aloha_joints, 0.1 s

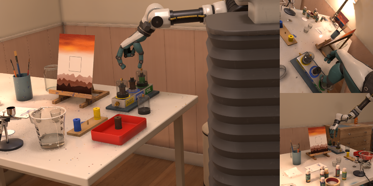R joints -8 44 99 34 -52 14, 422 -456 880, 0 0 -100, 100 -9 0, 49, tips 15 15 124, 24 79 125, 6 79 125, -10 40 66, -21 39 59. Torso joints 446. Base. Camera 205 1306 1338, 10 -95 -31, -99 -9 -6
[-0.135, 0.759, 1.724, 0.600, -0.915, 0.249, 0.51, 0.015, 0.015, 0.124, 0.024, 0.079, 0.125, 0.006, 0.079, 0.125, -0.010, 0.040, 0.066, -0.021, 0.039, 0.059, 0.446, 0.000, 0.000, 0.000]

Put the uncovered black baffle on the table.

[-0.120, 0.716, 1.675, 0.585, -0.892, 0.205, 0.27, 0.015, 0.027, 0.124, 0.024, 0.067, 0.125, 0.007, 0.067, 0.125, -0.010, 0.040, 0.066, -0.021, 0.039, 0.059, 0.446, 0.000, 0.000, 0.000]
